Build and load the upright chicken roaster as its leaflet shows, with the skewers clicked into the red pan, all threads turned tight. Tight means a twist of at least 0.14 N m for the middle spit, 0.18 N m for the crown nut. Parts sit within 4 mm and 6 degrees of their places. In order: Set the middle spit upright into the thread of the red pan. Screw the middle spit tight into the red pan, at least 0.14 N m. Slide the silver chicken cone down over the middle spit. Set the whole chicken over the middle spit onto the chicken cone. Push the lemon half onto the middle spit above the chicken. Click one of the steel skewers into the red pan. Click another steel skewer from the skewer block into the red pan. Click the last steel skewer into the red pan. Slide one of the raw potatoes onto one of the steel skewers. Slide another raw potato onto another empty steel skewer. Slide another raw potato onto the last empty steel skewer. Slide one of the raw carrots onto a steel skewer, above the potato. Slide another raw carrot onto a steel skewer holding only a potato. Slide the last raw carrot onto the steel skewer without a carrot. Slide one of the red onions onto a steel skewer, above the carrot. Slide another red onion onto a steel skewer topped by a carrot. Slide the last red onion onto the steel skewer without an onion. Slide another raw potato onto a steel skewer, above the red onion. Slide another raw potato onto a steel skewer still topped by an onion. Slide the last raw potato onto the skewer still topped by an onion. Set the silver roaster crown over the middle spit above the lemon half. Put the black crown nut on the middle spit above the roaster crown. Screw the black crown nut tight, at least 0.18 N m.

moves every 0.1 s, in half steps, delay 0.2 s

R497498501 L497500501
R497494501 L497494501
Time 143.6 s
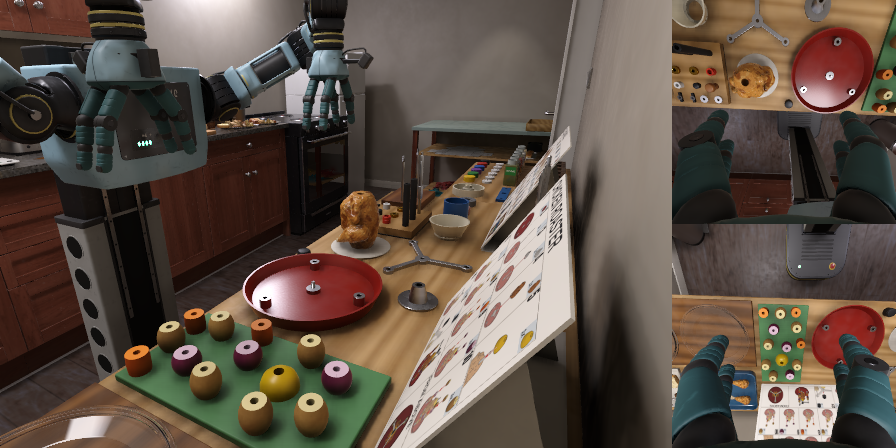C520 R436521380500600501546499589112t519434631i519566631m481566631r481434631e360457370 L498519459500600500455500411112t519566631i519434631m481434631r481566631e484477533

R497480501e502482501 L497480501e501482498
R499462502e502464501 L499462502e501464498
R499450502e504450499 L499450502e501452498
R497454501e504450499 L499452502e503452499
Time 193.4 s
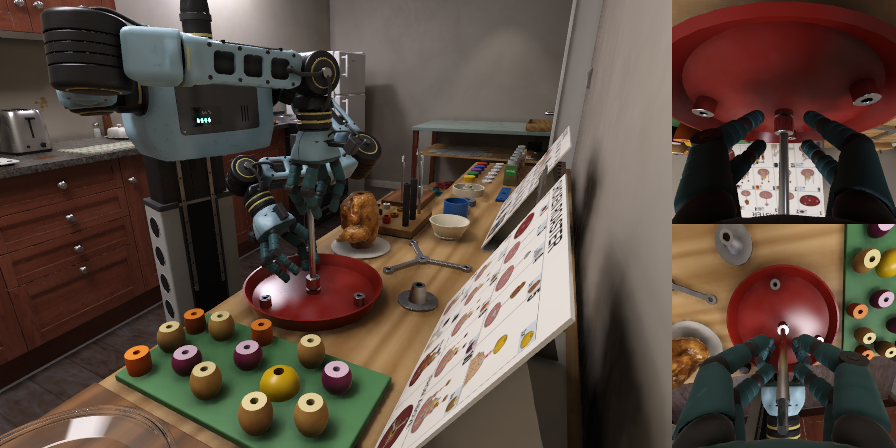C520 R492552418500600499450500413028t519478631i519522631m481518631r481482631e424491383 L482586425552574458563499578040t519528631i519472631m481472631r481528631e514543493

R500500523500362500500e509504505
R496498524500360500500e507504505
R490498522500360500500
R486498521500360500500
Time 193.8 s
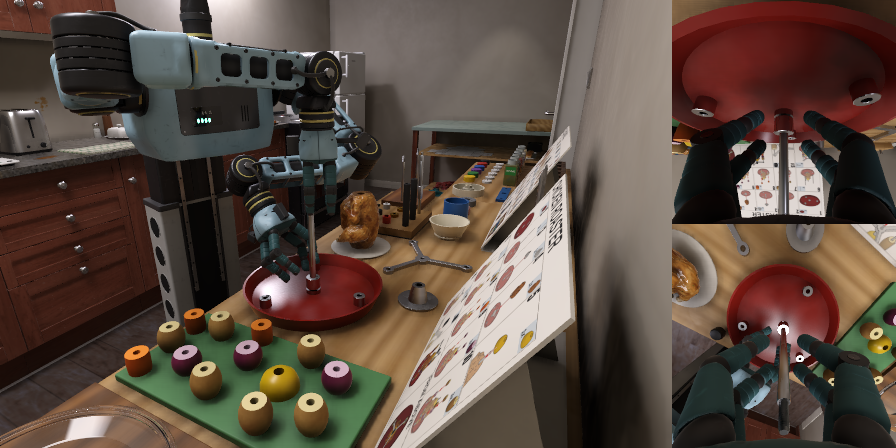C520 R493552421500600500527500404028t519478631i519522631m481518631r481482631e426492384 L482586425552574458563499578040t519528631i519472631m481472631r481528631e514543493

R483498517500360500500
R481500512499360502500e495504496
R478500509499360502500
R477500505499360502500
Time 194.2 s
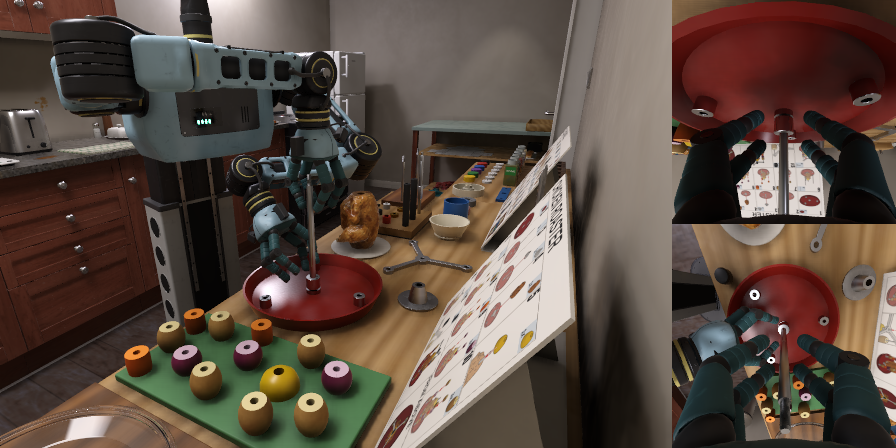C520 R490552424501600500589500455028t519478631i519522631m481518631r481482631e425493383 L482586425552574458563499578040t519528631i519472631m481472631r481528631e515544493

R477498500500360500500
R476498496500360500500e484504490
R477498492499360502500
R481500487499360502500
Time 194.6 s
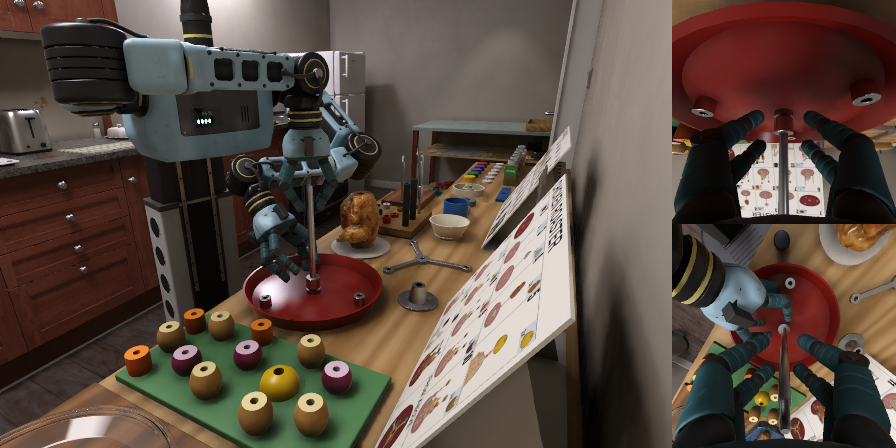C520 R487552424500600501593499536028t519478631i519522631m481518631r481482631e423494381 L482586425552574458563499578040t519528631i519472631m481472631r481528631e515543493

R486500485499360502500
R490500481499360502500e487502493
R492498480499360502500
R497498480498358499500
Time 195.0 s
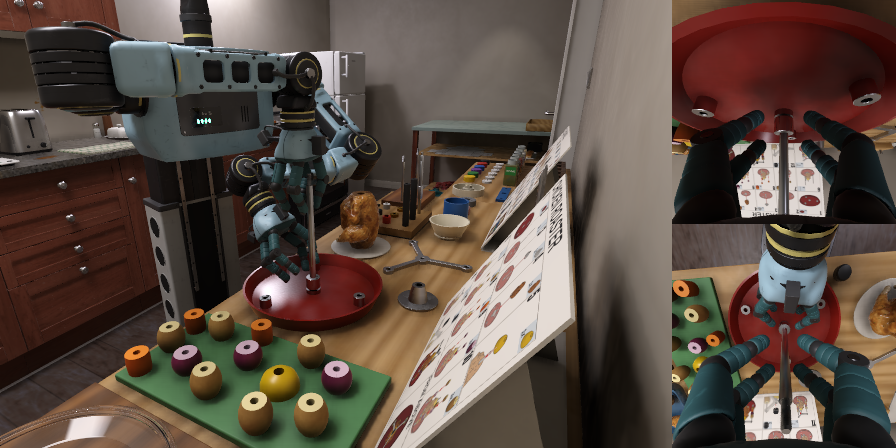C520 R484552421499600501536500593028t519478631i519522631m481518631r481482631e420495380 L482586425552574458563499578040t519528631i519472631m481472631r481528631e515544493

R502498482498358499500
R507500481498360499500e500502500
R510500482499360502500e502498501
R514498486499360502500
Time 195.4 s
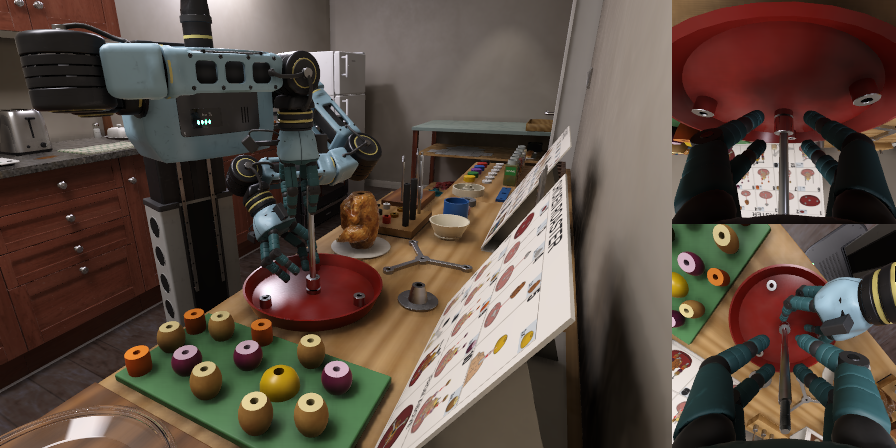C520 R484552418500600500455500589028t519478631i519522631m481518631r481482631e418496379 L482586425552574458563499578040t519528631i519472631m481472631r481528631e515544493

R517498489500360500500
R519498494498360499500
R520498498498362499500
R518498502498382499500e513502507
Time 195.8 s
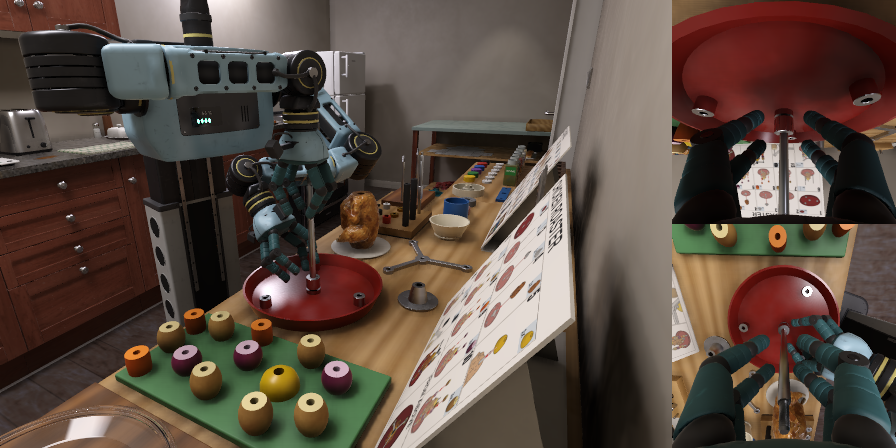C520 R487552415499600500404499527028t519478631i519522631m481518631r481482631e420496380 L482586425552574458563499578040t519528631i519472631m481472631r481528631e514543493

R513500505500408500500e511498506
R508500503500444500500
hold
hold
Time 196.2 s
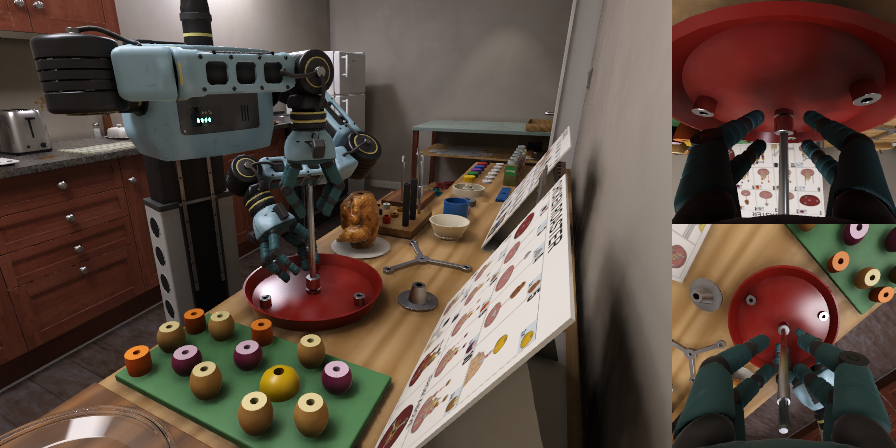C520 R490552415500600500405500469028t519478631i519522631m481518631r481482631e422497381 L482586425552574458563499578040t519528631i519472631m481472631r481528631e514543493

hold
hold
Rm500485497r500515497
hold
hold
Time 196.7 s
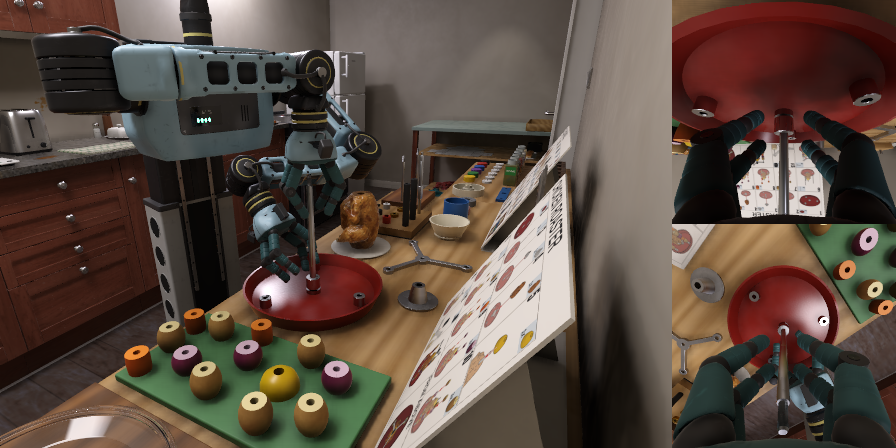C520 R490552415500600500406500465028t519478631i519522631m481518631r481482631e422496381 L482586425552574458563499578040t519528631i519472631m481472631r481528631e514543493

Rm500486495r500517494
Rm500483494r500518494
hold
Rr500517493
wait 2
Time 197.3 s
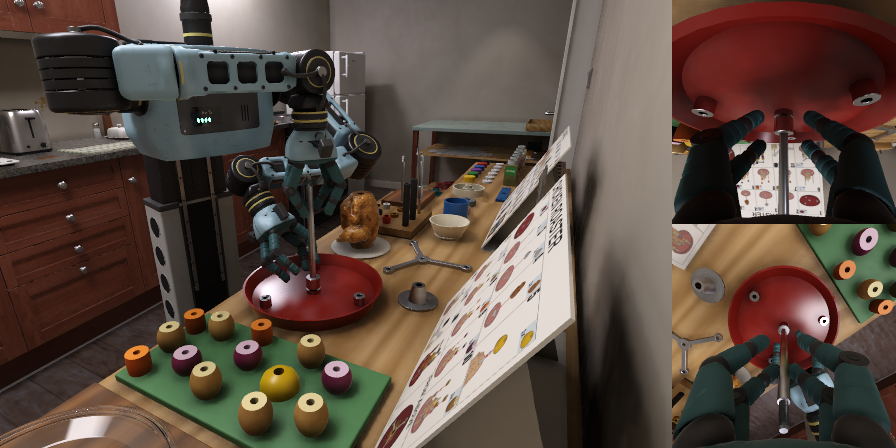C520 R490551415500600500406500465028t519478631i519522631m481511632r481488632e422496381 L482586425552574458563499578040t519528631i519472631m481472631r481528631e514543493

R493500502500528500500
R489500500500558500500
R482502502500596500500
R478502503500618500500e487498493
R476502508500634500500e486494493
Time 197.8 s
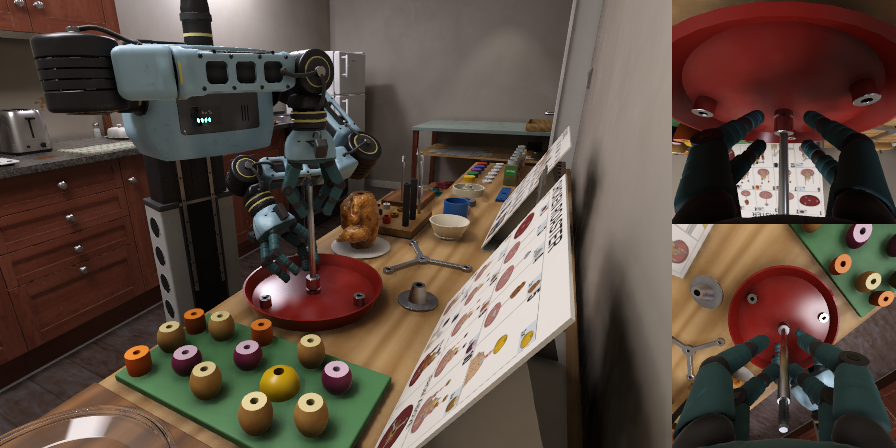C520 R489551415500600500401500485028t519478631i519522631m481511632r481488632e421497380 L482586425552574458563499578040t519528631i519472631m481472631r481528631e514543493

R478502513500638500500
R481500517500640500500
R484500520500640500500
R488502523500642500500e500496500
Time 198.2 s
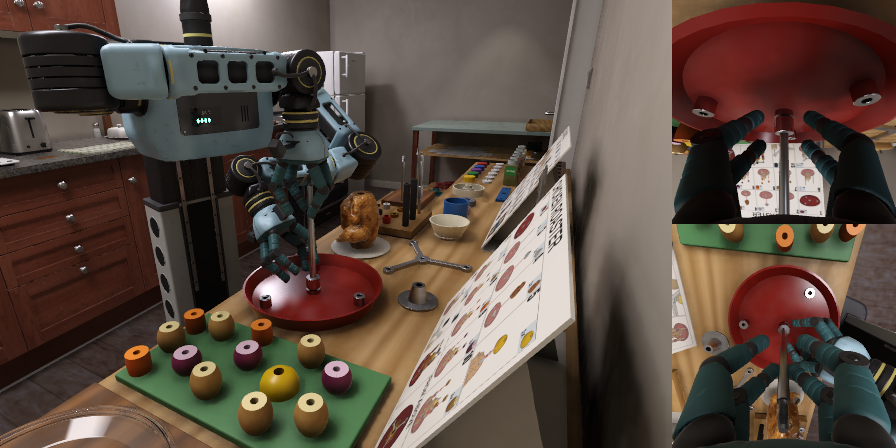C520 R485552416500600500418500558028t519478631i519522631m481511632r481488632e418496379 L482586425552574458563499578040t519528631i519472631m481472631r481528631e514543493

R493502525500640500500e509492505
R498502525500640500500e511492506
R502500524500640500500e513498507
R509500522502640501500e514500507
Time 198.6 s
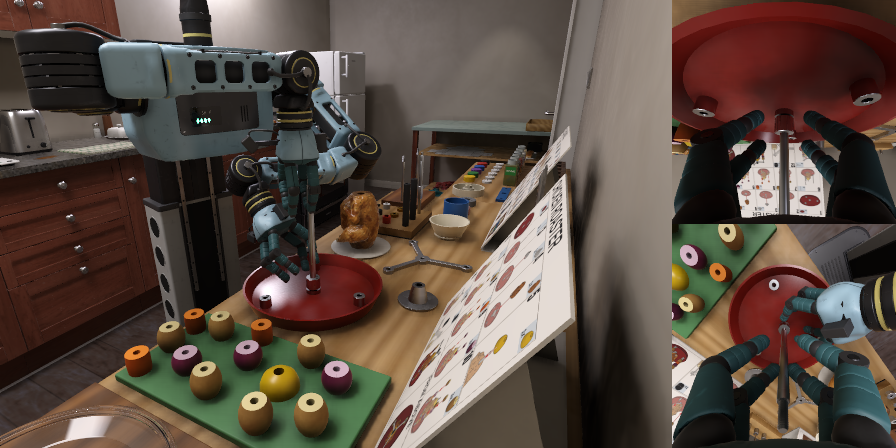C520 R483552420500600500488500599028t519478631i519522631m481511632r481488632e419495379 L481586425552574458563499578040t519528631i519472631m481472631r481528631e514543493

R512502521502640501500e519496511
R515502518502642501500
R518502515501642498500
R522500510501642498500
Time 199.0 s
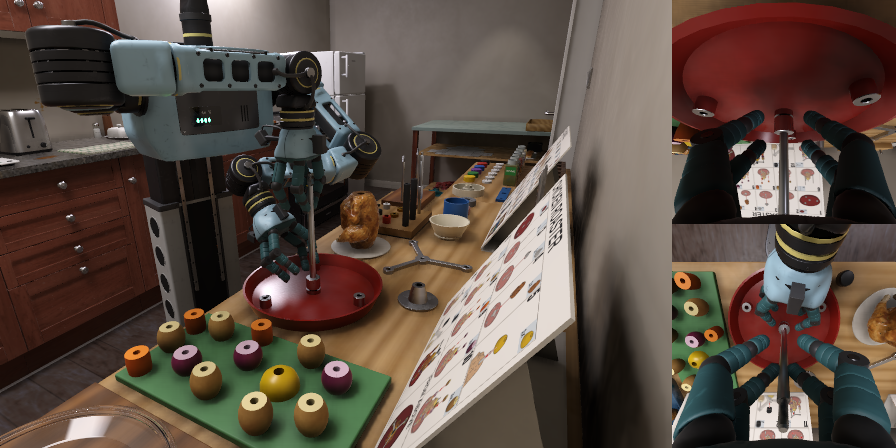C520 R485552423499600500565500576028t519478631i519522631m481511632r481488632e422494381 L482586425552574458563499578040t519528631i519472631m481472631r481528631e514543493

R522500504501640498500e516496510
R522500499500640500500e514494509
R521502495500640500500e512492508
R520502490501640498500e512494508
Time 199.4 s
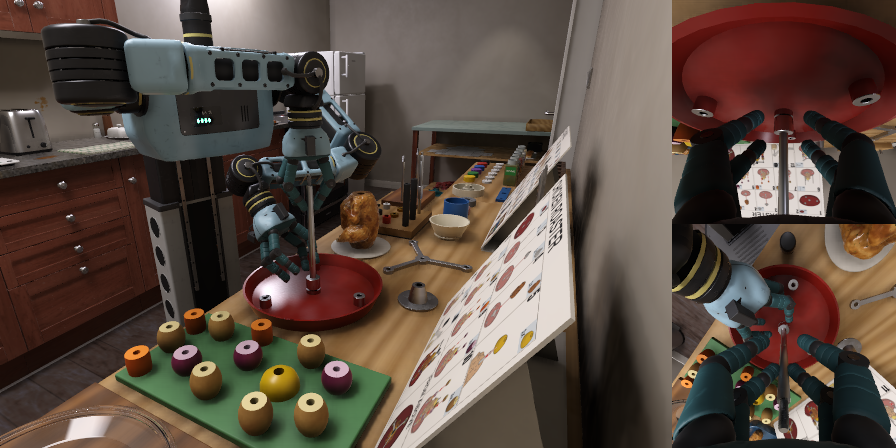C520 R488552425500600501600500502028t519478631i519522631m481511632r481488632e425494383 L482586425552574458563499578040t519528631i519472631m481472631r481528631e514543493

R517502487501640498500e505496504
R513500481501640498500e503494503
R509500480501640498500
R505500479501640498500
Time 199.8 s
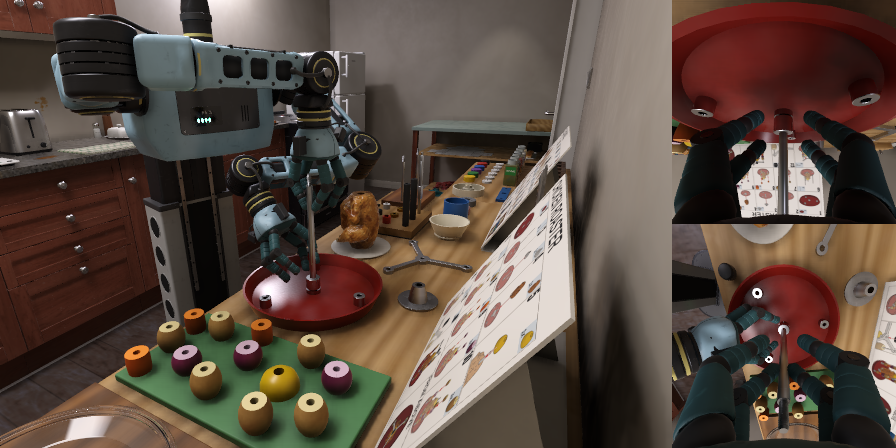C520 R492552423500600501569500428028t519478631i519522631m481511632r481488632e426492384 L482586425552574458563499578040t519528631i519472631m481472631r481528631e514543493

R500500477498642499500
R495502477500642500500e491492495
R490502480500638500500
R489502483501616498500
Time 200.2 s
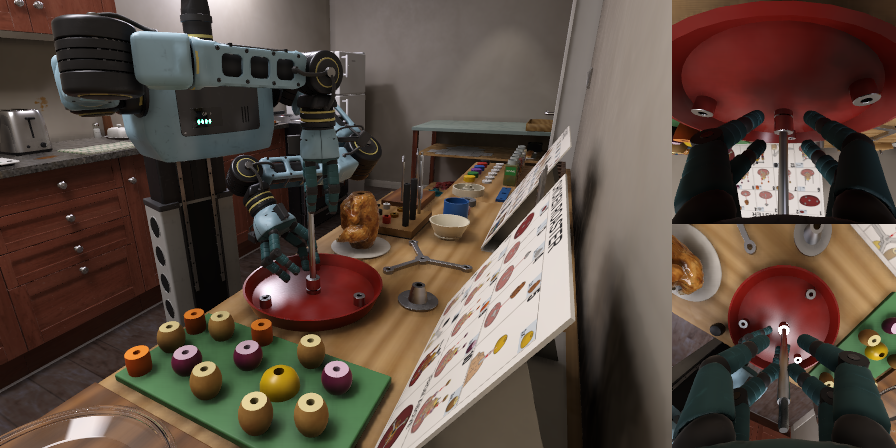C520 R493552420500600500493500400028t519478631i519522631m481511632r481488632e425492383 L482586425552574458563499578040t519528631i519472631m481472631r481528631e515544493

R489500490498590499500
R491500495498554499500
R494500498498526499500
R497500501500508500500
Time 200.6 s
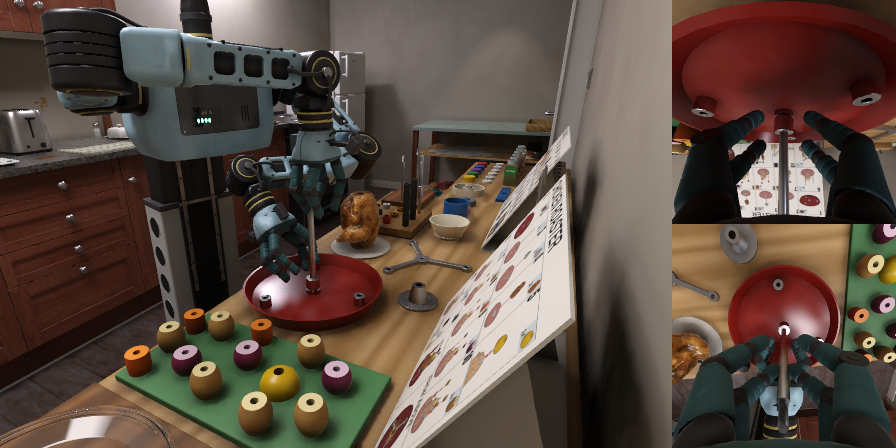C520 R492552417500600500433500425028t519478631i519522631m481511632r481488632e423491382 L482586425552574458563499578040t519528631i519472631m481472631r481528631e514543493

hold
hold
hold
Rm500509500r500490500
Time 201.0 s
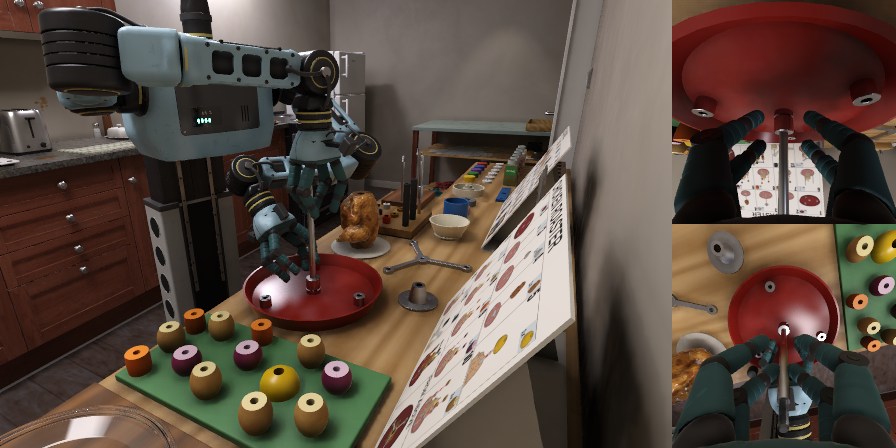C520 R492552416500600500428500430028t519478631i519522631m481511632r481488632e423491382 L482586425552574458563499578040t519528631i519472631m481472631r481528631e514543493

Rm500513499r500488499
Rr500488499
R497500501m500507500r500494500
Rm500499500r500501500
Rm500496500r500504500
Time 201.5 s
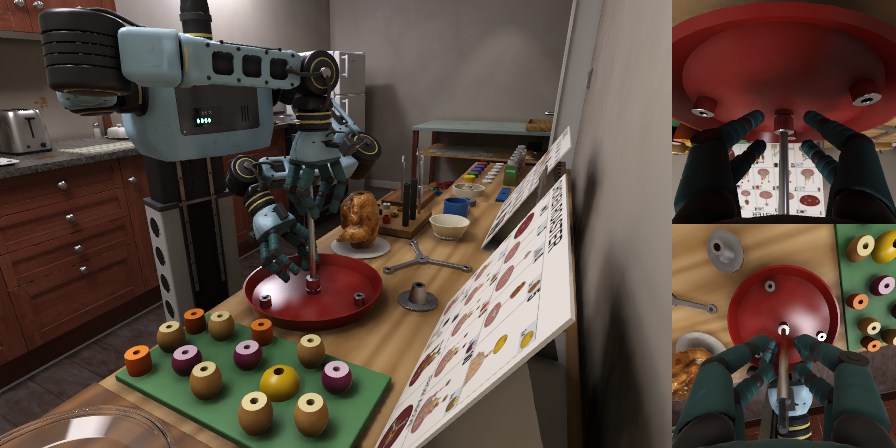C520 R492552417500600500428500430028t519478631i519522631m481522631r481478631e423491382 L482586425552574458563499578040t519528631i519472631m481472631r481528631e514543493

Rr500504500
Rr500503500
hold
hold
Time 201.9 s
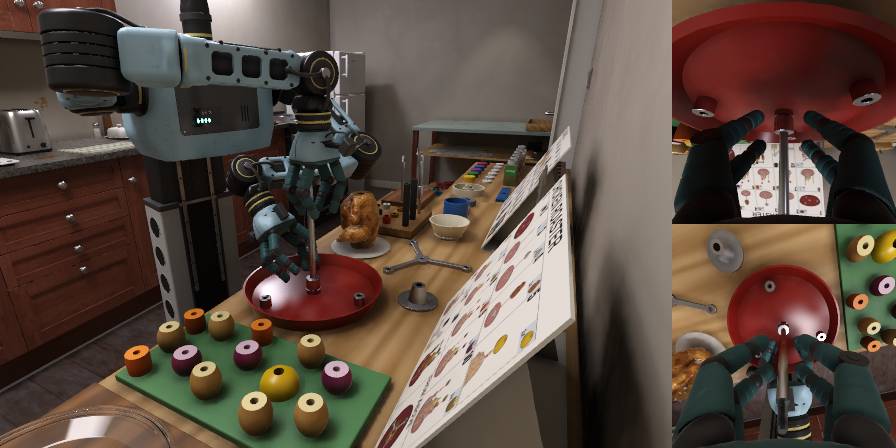C520 R492552416500600500428500430028t519478631i519522631m481519631r481481631e423491382 L482586425552574458563499578040t519528631i519472631m481472631r481528631e514543493

R502498505500472500500
R507498511500442500500
R509498518500406500500e516500510
R507498522500382500500
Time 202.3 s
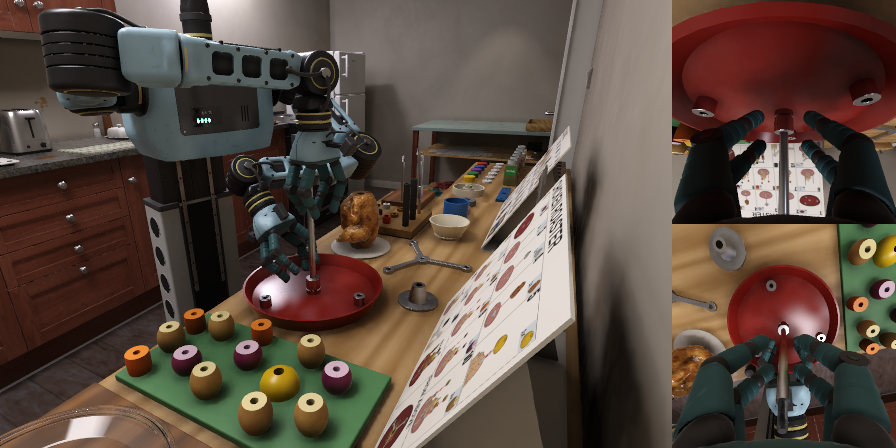C520 R492552417500600500439500421028t519478631i519522631m481518631r481482631e424491383 L482586425552574458563499578040t519528631i519472631m481472631r481528631e514543493

R503500522500368500500
R498500523500362500500
R495500521500360500500e504508501
R490498522500360500500e502506501
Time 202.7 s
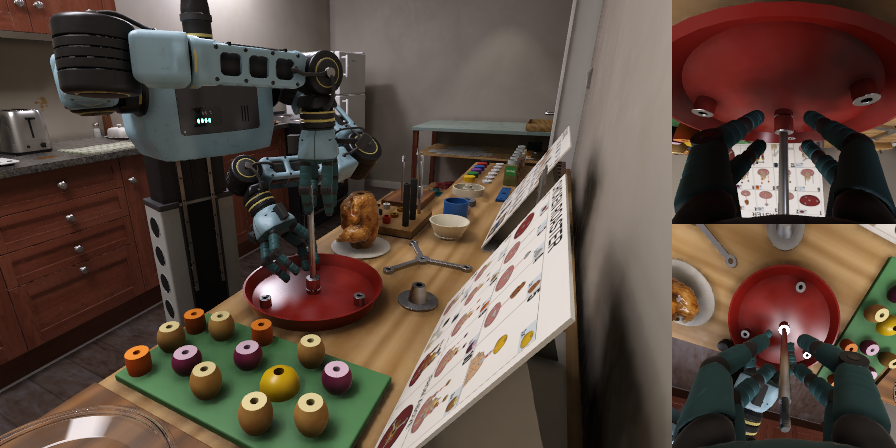C520 R493552420500600500507500400028t519478631i519522631m481518631r481482631e426492384 L482586425552574458563499578040t519528631i519472631m481472631r481528631e514543493

R486498521500360500500e500502500
R483498517500360500500e495506496
R481498512500360500500e495504496
R478500509500360500500
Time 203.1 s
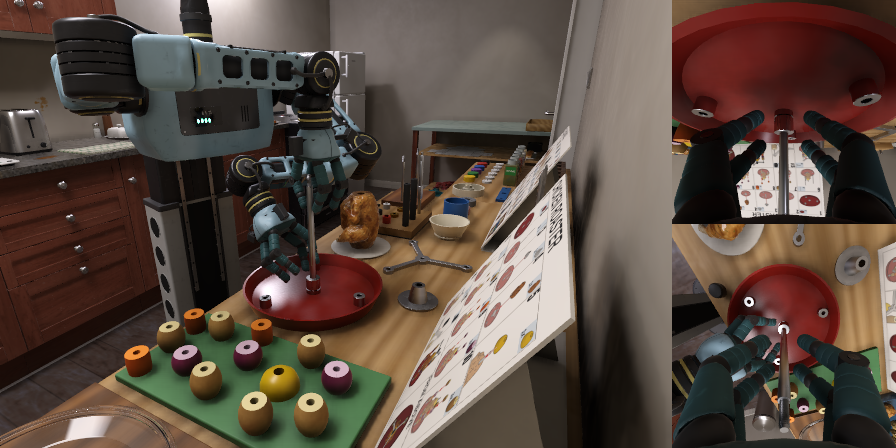C520 R491552424500600500579500438028t519478631i519522631m481518631r481482631e426493384 L482586425552574458563499578040t519528631i519472631m481472631r481528631e514543493

R477500505499360502500
R477500500499360502500
R478498496497360501500e484502490
R479498493500360500500e482502490
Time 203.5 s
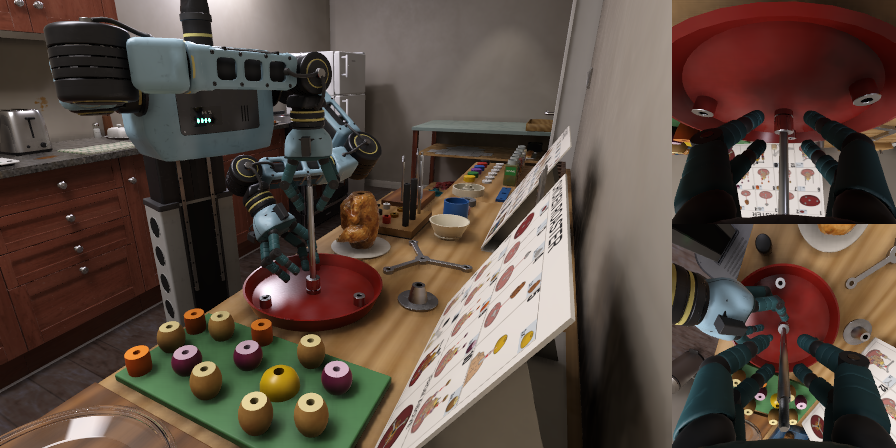C520 R488552425500600501599500516028t519478631i519522631m481518631r481482631e424494382 L482586425552574458563499578040t519528631i519472631m481472631r481528631e514543493

R481498489500360500500e481500489
R485500484499360502500
R488500481499360502500
R492500480497360501500
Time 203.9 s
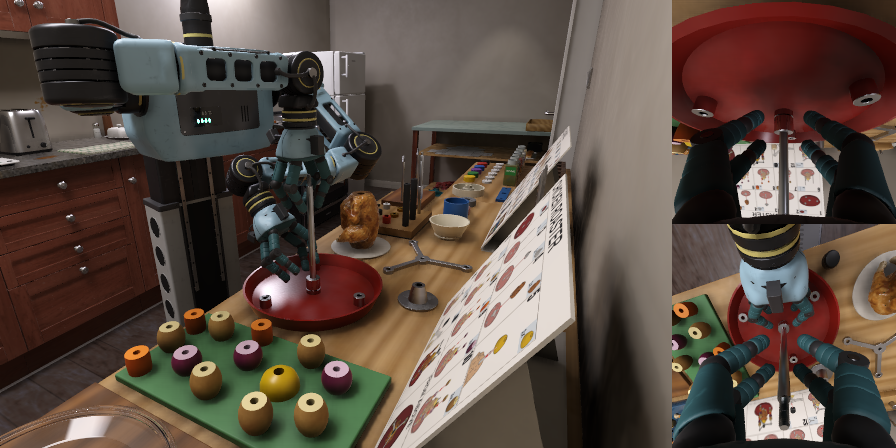C520 R485552423500600501554500584028t519478631i519522631m481518631r481482631e421494380 L482586425552574458563499578040t519528631i519472631m481472631r481528631e514543493

R498498480500360500500
R502498482500358500500e496502499
R507498481500360500500e498498499
R510498482498360499500
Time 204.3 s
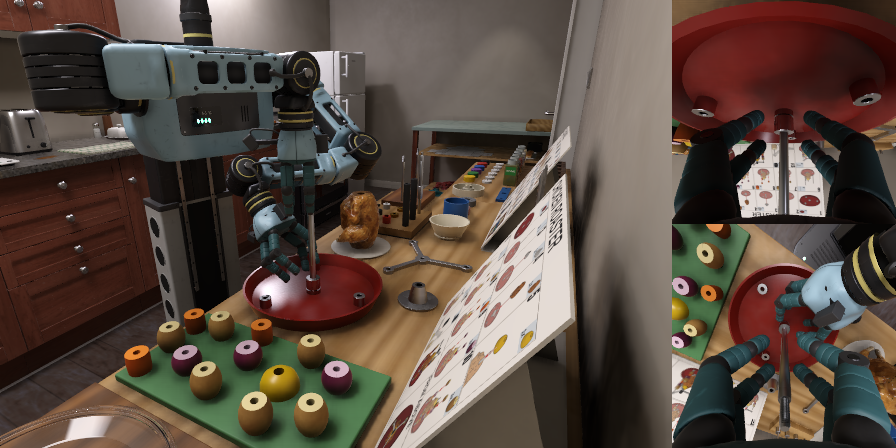C520 R484552419500600501475499597028t519478631i519522631m481518631r481482631e419496379 L482586425552574458563499578040t519528631i519472631m481472631r481528631e515543493

R514498486498360499500
R517500489498360499500
R519500494498360499500e514502507
R520500497498364499500e514502507
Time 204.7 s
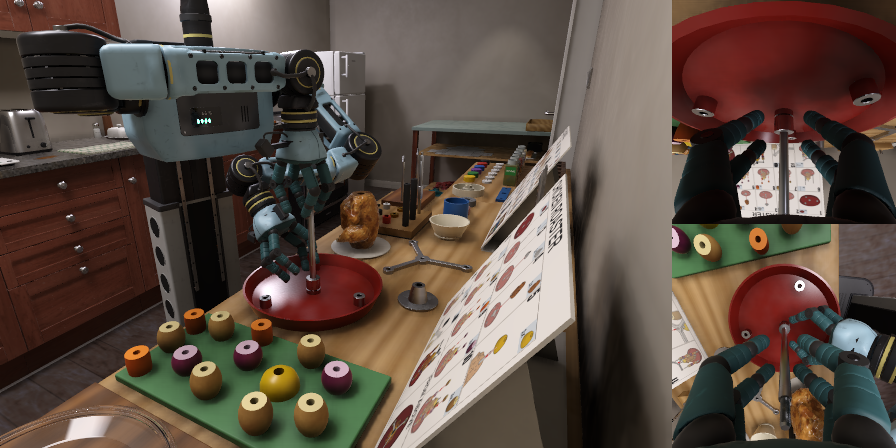C520 R486552416500600500411500546028t519478631i519522631m481518631r481482631e419497379 L482586425552574458563499578040t519528631i519472631m481472631r481528631e515543493

R518498502498382499500e513500507
R513498505500408500500e511502506
R507498505500444500500
hold
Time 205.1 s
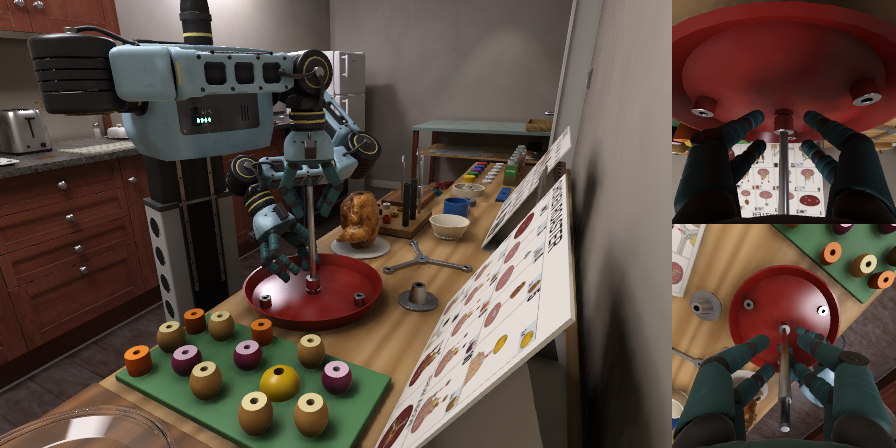C520 R490551415500600500403500477028t519478631i519522631m481518631r481482631e421497381 L482586425552574458563499578040t519528631i519472631m481472631r481528631e514543493

hold
hold
hold
Rm500485497r500515497
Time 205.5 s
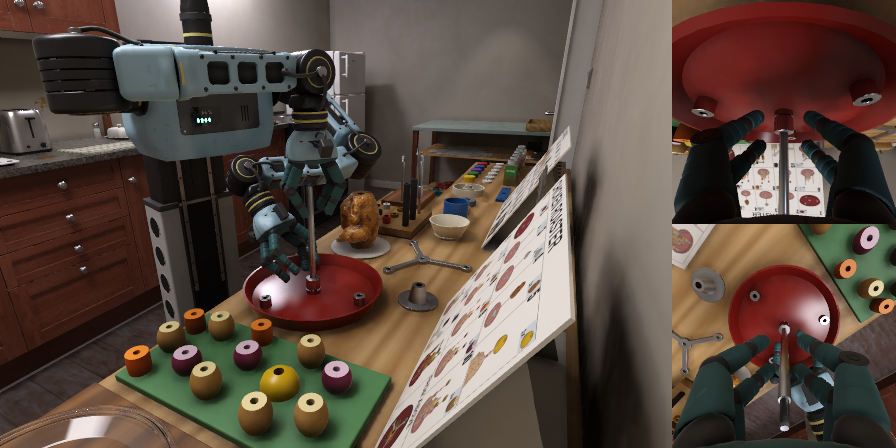C520 R490552416500600500406500465028t519478631i519522631m481518631r481482631e422497381 L482586425552574458563499578040t519528631i519472631m481472631r481528631e514543493

hold
hold
Rm500483494r500515494
Rm500482493r500518493
hold
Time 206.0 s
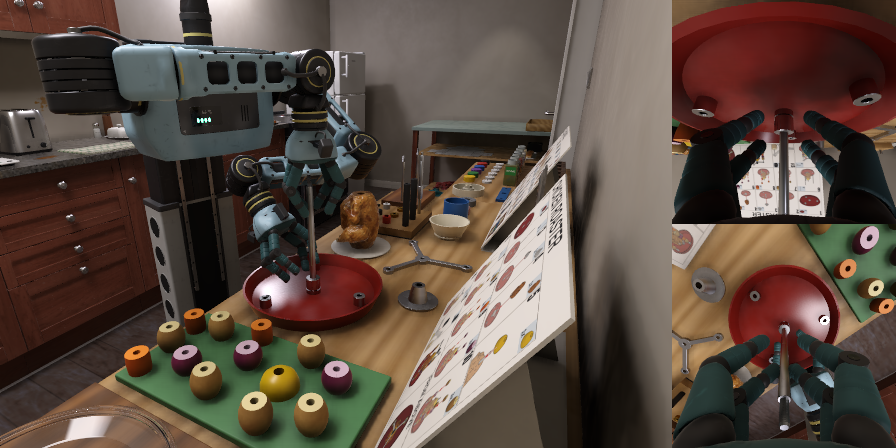C520 R490551416500600500406500466028t519478631i519522631m481511631r481489632e422497381 L482586425552574458563499578040t519528631i519472631m481472631r481528631e514543493

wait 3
R494500500500526500500
R490502499500558500500
R483502500500594500500
R480502502500618500500e486494493
R479500505500634500500
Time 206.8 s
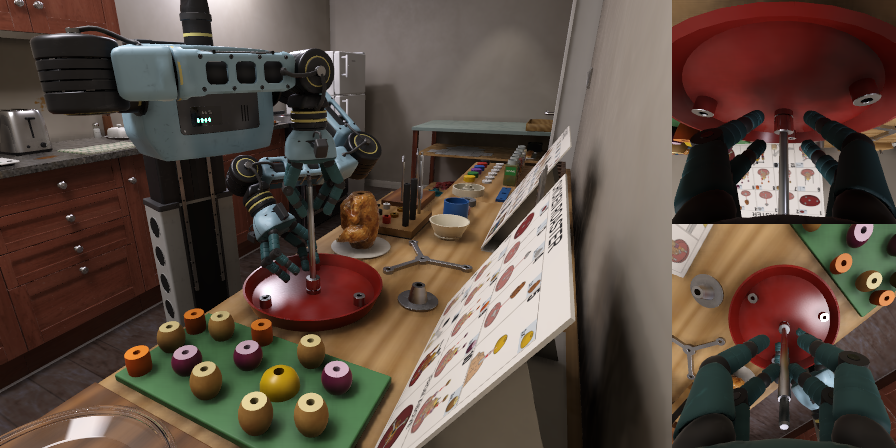C520 R489551415500600500401500485028t519478631i519522631m481511631r481489632e421497380 L482586425552574458563499578040t519528631i519472631m481472631r481528631e514543493

R480500510500640500500
R482500515500642500500
R485502518500640500500e498496499
R488502521500640500500e500496500
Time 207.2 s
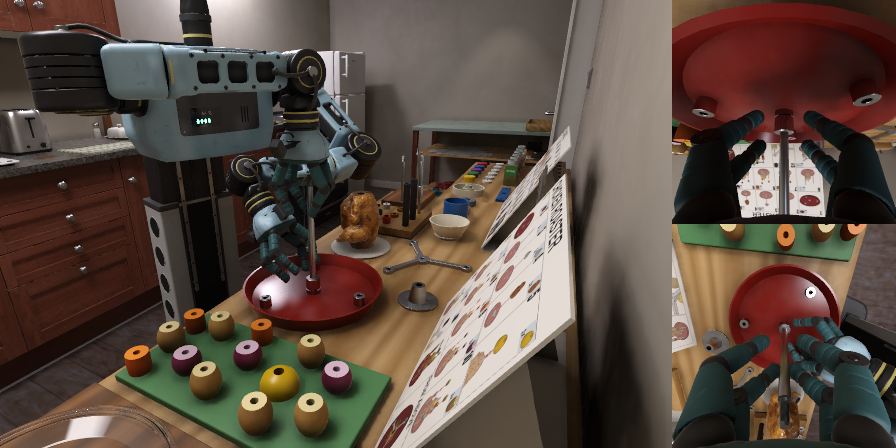C520 R486551416500600500419500558028t519478631i519522631m481512632r481489632e418496379 L482586425552574458563499578040t519528631i519472631m481472631r481528631e515543493

R492500523500640500500e509492505
R498500523500640500500e511494506
R503502522502640501500e513496507
R507502522502642501500
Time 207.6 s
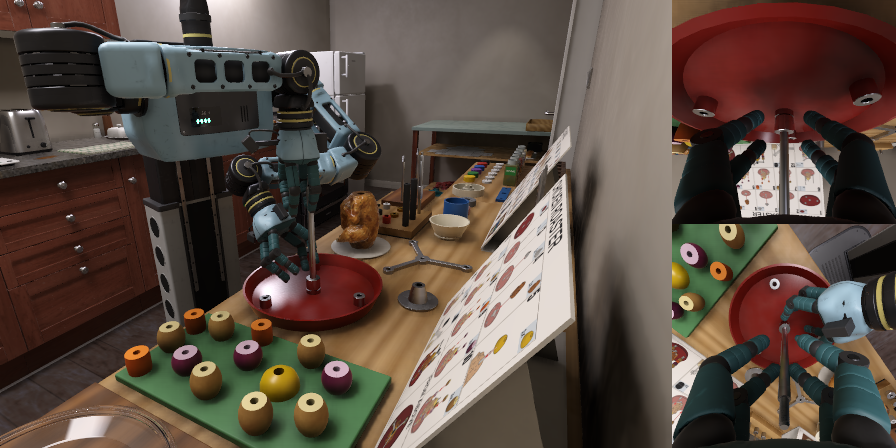C520 R484551419500600500488500599028t519478631i519522631m481512632r481489632e419495379 L481586425552574458563499578040t519528631i519472631m481472631r481528631e515543493

R510500520502642501500
R515500518500642500500
R518502515500640500500e518494510
R520502509501640498500e521492514
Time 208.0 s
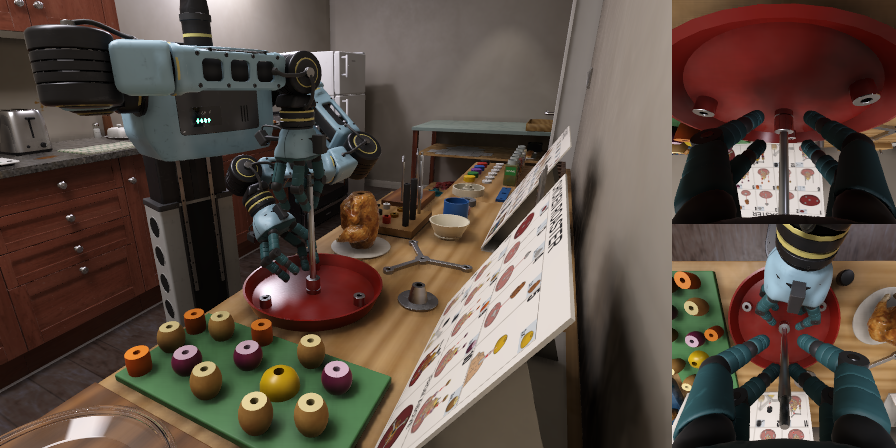C520 R485551423500600500565500576028t519478631i519522631m481512632r481489632e422495381 L482586425552574458563499578040t519528631i519472631m481472631r481528631e514543493

R521500505501640498500e514492509
R522500499501640498500e514496509
R523502495501640498500e514496509
R520502492501640498500e512494508
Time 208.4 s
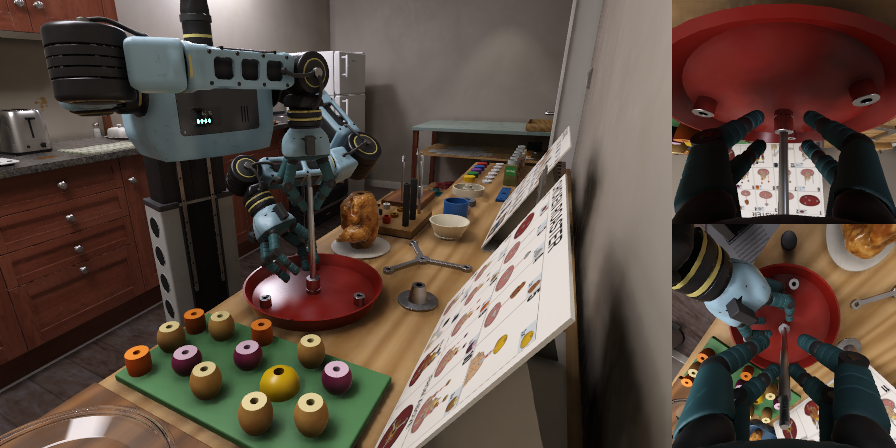C520 R488551425500600500600500503028t519478631i519522631m481511632r481489632e425493383 L482586426552574458563499578040t519528631i519472631m481472631r481528631e515543493

R517502487501642498500
R514502484501642498500
R511500481501640498500
R505500479501640498500e498492499
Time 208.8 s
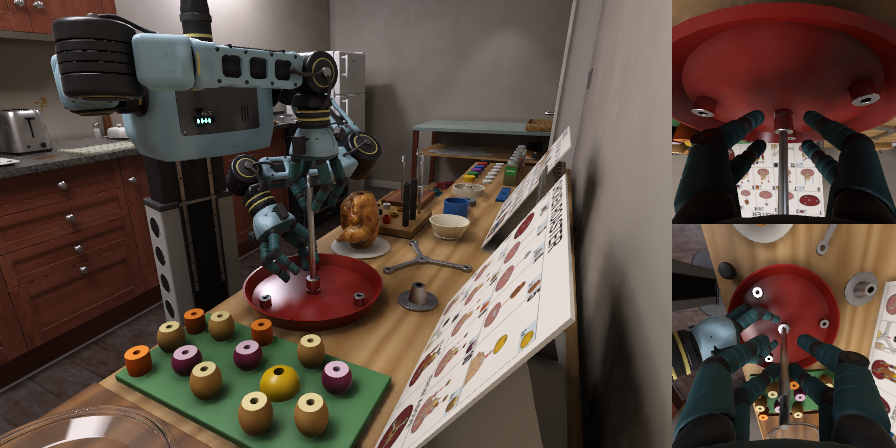C520 R492552423500600500569500428028t519478631i519522631m481511631r481489632e426493384 L482586425552574458563499578040t519528631i519472631m481472631r481528631e515543493

R502502477501640498500
R497502478500640500500
R493502478500636500500
R491502484500618500500
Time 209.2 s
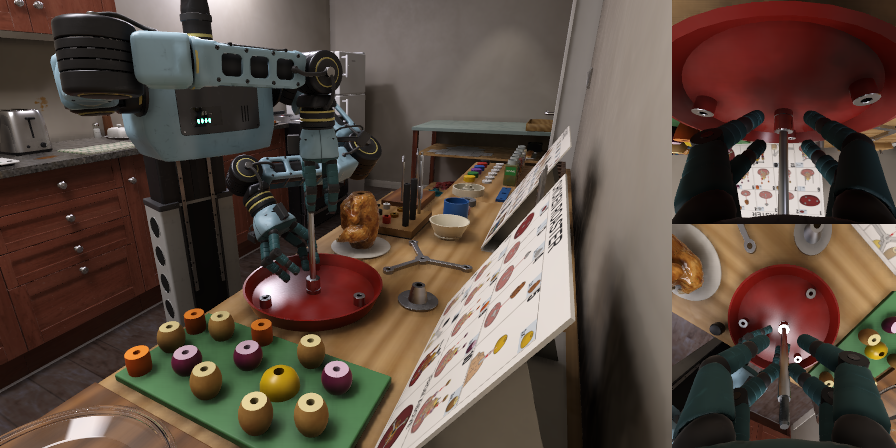C520 R493552420500600500493500400028t519478631i519522631m481511632r481489632e425491383 L482586425552574458563499578040t519528631i519472631m481472631r481528631e514543493

R489502488498592499500e489494494
R491500495498556499500e494492498
hold
R494500504500508500500
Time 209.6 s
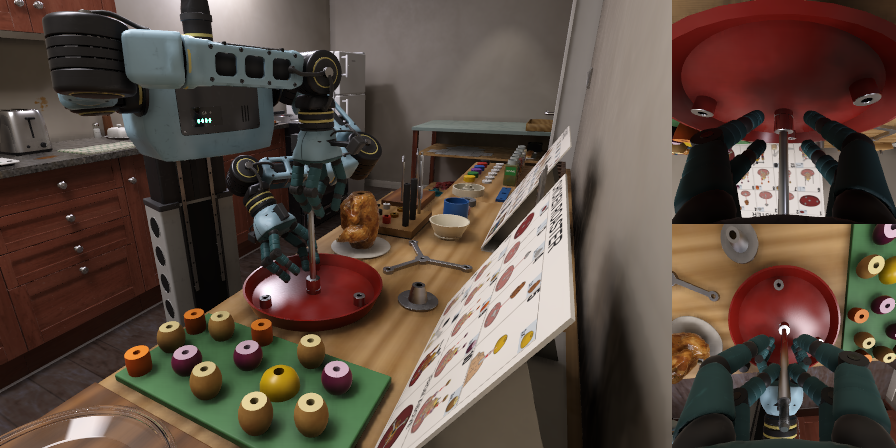C520 R492552416500600500433500425028t519478631i519522631m481511631r481489632e424491382 L482586425552574458563499578040t519528631i519472631m481472631r481528631e514543493

hold
R496500505
hold
Rm500511500r500490500
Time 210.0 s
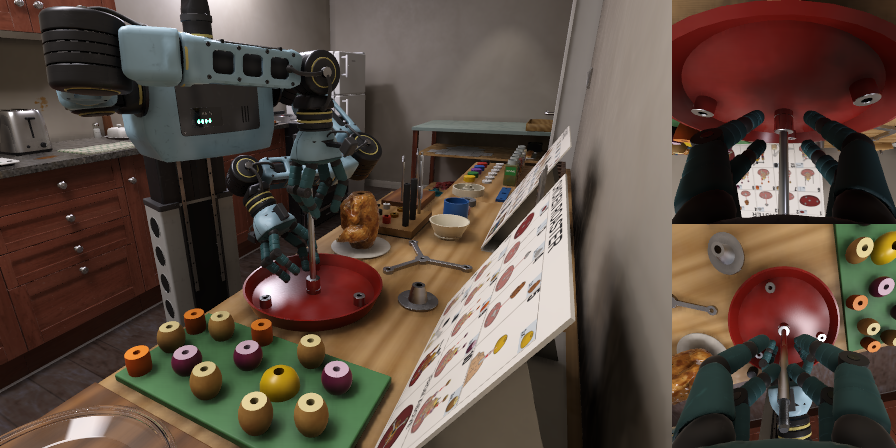C520 R492552416500600500428500430028t519478631i519522631m481510631r481489632e423490382 L482586425552574458563499578040t519528631i519472631m481472631r481528631e514543493

Rm500511499r500488499
Rm500510498
Rm500507500
Rm500501500r500501500
Rm500498501r500503500
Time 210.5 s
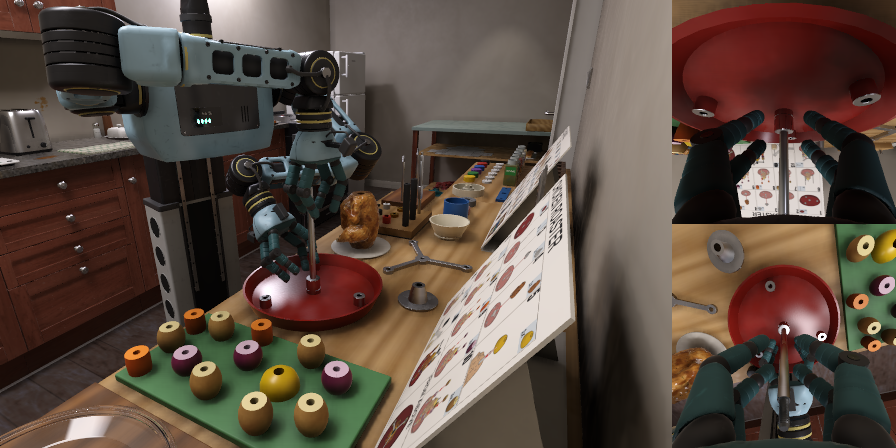C520 R492552417500600500428500430028t519478631i519522631m481520630r481479631e423490382 L481586425552574458563499578040t519528631i519472631m481472631r481528631e514543493

Rr500504500
hold
hold
Rm500499500
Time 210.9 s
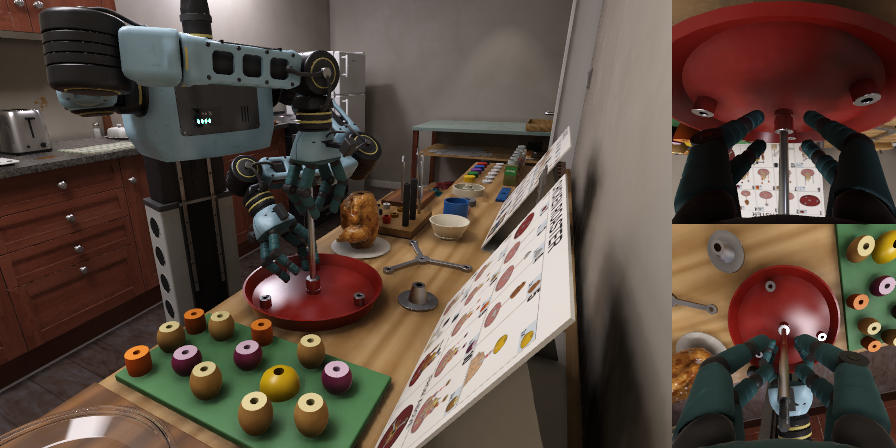C520 R492552417500600500429500430028t519478631i519522631m481519631r481482631e423491382 L482586425552574458563499578040t519528631i519472631m481472631r481528631e514543493

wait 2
R497460501 L511502493
R497418501 L523504483
R499380502 L532504475497500501500
R497366501500496500500 L535504474
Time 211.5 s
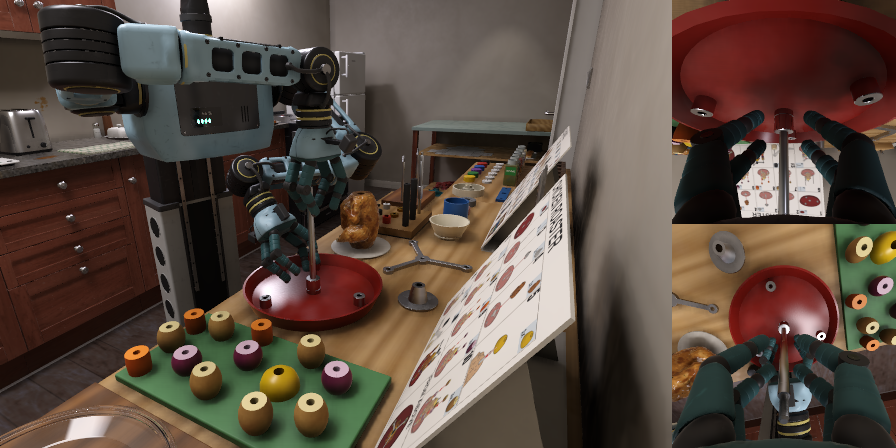C520 R492546416500600500428500430028t519478631i519522631m481518631r481482631e423488383 L483586424552574458563499578040t519528631i519472631m481472631r481528631e515543493

R494372498500478500500e497444514 L535504474
R487390493499454502500 L533504478
R481428487499426502500 L522504485
R477464481499406502500
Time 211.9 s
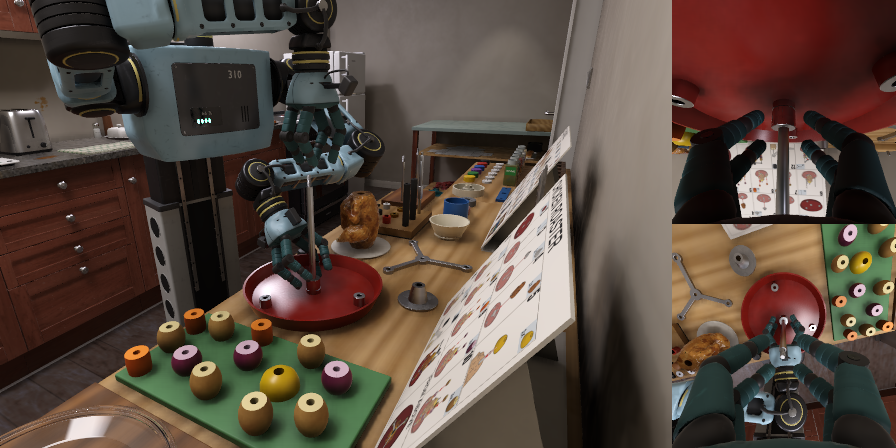C520 R491525416501600500437500423028t519478631i519522631m481518631r481482631e422479384 L489587419552574458563500578040t519528631i519472631m481472631r481528631e517541494

R476488479500394500500
R475498476500390500500
R474502478500388500500
R474502478499388502500e478518484
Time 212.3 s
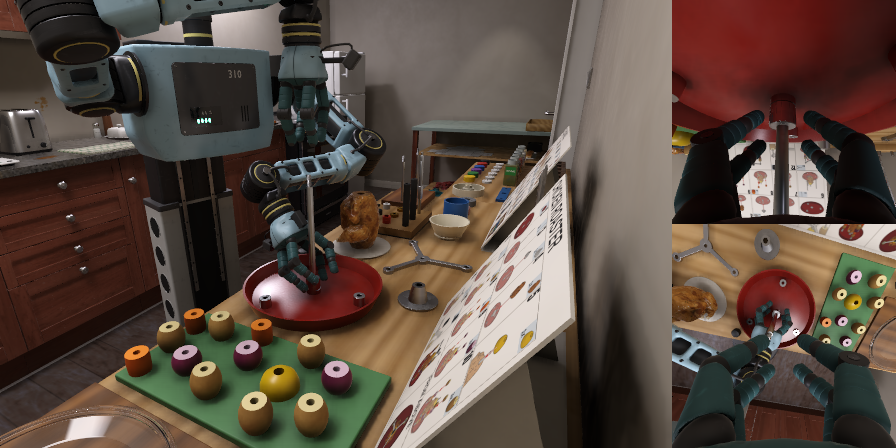C520 R487520412501600500490500400028t519478631i519522631m481518631r481482631e418481382 L491588418552574458563500578040t519528631i519472631m481472631r481528631e517541494

R474504478497388501500e478512486
R474502478497388501500
R474502478499388502500
R474502478499388502500
